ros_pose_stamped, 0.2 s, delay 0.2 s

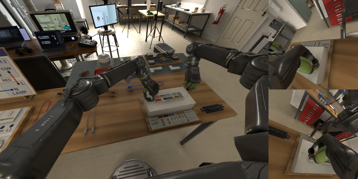R 453 -409 143, -1 1 -100, -98 22 1, 10, tips 15 30 124, 16 64 126, 7 45 63, -10 43 56, -22 42 51. L 444 -164 99, 1 0 -100, 73 68 1, 9, tips 22 -31 124, 15 -64 125, 6 -45 62, -10 -43 56, -22 -41 51. Camera 104 -18 562, 68 -11 -73, -16 -99 0
right_pose: {position: {x: 0.4527, y: -0.4085, z: 0.1425}, orientation: {x: -0.625, y: 0.781, z: 0.006, w: 0.001}}
right_gripper: {position: 0.0096}
right_thumb: {thumb_x: 0.0153, thumb_y: 0.0298, thumb_z: 0.1244}
right_index: {index_x: 0.0160, index_y: 0.0637, index_z: 0.1256}
right_middle: {middle_x: 0.0068, middle_y: 0.0450, middle_z: 0.0627}
right_ring: {ring_x: -0.0105, ring_y: 0.0432, ring_z: 0.0558}
right_little: {little_x: -0.0220, little_y: 0.0416, little_z: 0.0513}
left_pose: {position: {x: 0.4444, y: -0.1637, z: 0.0990}, orientation: {x: 0.398, y: 0.917, z: 0.001, w: 0.005}}
left_gripper: {position: 0.0088}
left_thumb: {thumb_x: 0.0221, thumb_y: -0.0305, thumb_z: 0.1238}
left_index: {index_x: 0.0150, index_y: -0.0637, index_z: 0.1254}
left_middle: {middle_x: 0.0064, middle_y: -0.0450, middle_z: 0.0621}
left_ring: {ring_x: -0.0099, ring_y: -0.0432, ring_z: 0.0556}
left_little: {little_x: -0.0218, little_y: -0.0415, little_z: 0.0507}

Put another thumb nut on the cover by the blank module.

right_pose: {position: {x: 0.4538, y: -0.4166, z: 0.1221}, orientation: {x: -0.625, y: 0.781, z: 0.005, w: 0.001}}
right_gripper: {position: 0.0000}
right_thumb: {thumb_x: 0.0181, thumb_y: 0.0537, thumb_z: 0.1164}
right_index: {index_x: 0.0191, index_y: 0.0401, index_z: 0.1165}
right_ring: {ring_x: -0.0107, ring_y: 0.0436, ring_z: 0.0555}
right_little: {little_x: -0.0215, little_y: 0.0415, little_z: 0.0514}
left_pose: {position: {x: 0.4421, y: -0.1619, z: 0.0989}, orientation: {x: 0.330, y: 0.944, z: 0.001, w: 0.005}}
left_gripper: {position: 0.0149}
left_thumb: {thumb_x: 0.0190, thumb_y: -0.0252, thumb_z: 0.1240}
left_index: {index_x: 0.0148, index_y: -0.0684, index_z: 0.1256}
left_middle: {middle_x: 0.0064, middle_y: -0.0451, middle_z: 0.0622}
left_ring: {ring_x: -0.0100, ring_y: -0.0435, ring_z: 0.0554}
left_little: {little_x: -0.0210, little_y: -0.0406, little_z: 0.0513}
